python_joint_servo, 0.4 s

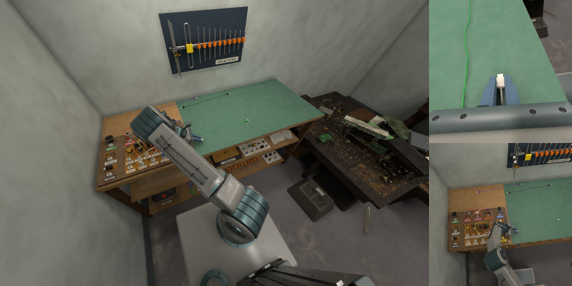R joints -34 64 -27 88 -26 54 -49, 592 -10 26, -6 -75 -66, -100 7 0, 13. Torso joints 521. Base. Camera -6 122 746, 58 -23 -78, -37 -93 0
arm.servo_j([-0.593, 1.109, -0.469, 1.535, -0.448, 0.948, -0.864])
arm.gripper.move(0.013)
torso.move(0.521)
base.move(0.000, 0.000, 0.000)

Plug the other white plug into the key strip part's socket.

arm.servo_j([-0.597, 1.065, -0.475, 1.552, -0.456, 0.968, -0.882])
arm.gripper.move(0.000)
